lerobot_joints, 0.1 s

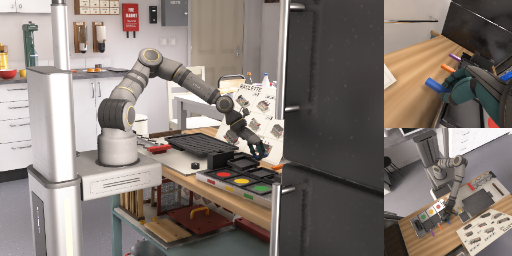R joints -39 51 -65 108 40 23 57, 520 -178 929, 34 9 -94, 3 -100 -8, 11, tips 13 28 104, 20 51 105, 6 51 105. Torso joints 577. Base. Camera -612 -1451 1409, 54 81 -22, 83 -56 0
{"j1.pos": -38.6, "j2.pos": 51.1, "j3.pos": -65.0, "j4.pos": 108.4, "j5.pos": 39.8, "j6.pos": 23.4, "j7.pos": 56.7, "grip.pos": 13, "thumb_x.pos": 13.3, "thumb_y.pos": 27.8, "thumb_z.pos": 104.1, "index_x.pos": 20.1, "index_y.pos": 50.7, "index_z.pos": 104.7, "middle_x.pos": 5.5, "middle_y.pos": 51.1, "middle_z.pos": 104.6, "t1.pos": 577.2, "forward.pos": 0.0, "left.pos": 0.0, "turn_left.pos": 0.0}

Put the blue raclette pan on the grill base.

{"j1.pos": -37.3, "j2.pos": 51.1, "j3.pos": -63.4, "j4.pos": 108.3, "j5.pos": 40.1, "j6.pos": 22.5, "j7.pos": 55.6, "grip.pos": 0, "thumb_x.pos": 15.4, "thumb_y.pos": 47.5, "thumb_z.pos": 96.2, "index_x.pos": 18.3, "index_y.pos": 40.8, "index_z.pos": 100.8, "middle_x.pos": 4.7, "middle_y.pos": 41.2, "middle_z.pos": 99.7, "t1.pos": 577.2, "forward.pos": 0.1, "left.pos": -0.2, "turn_left.pos": 0.0}
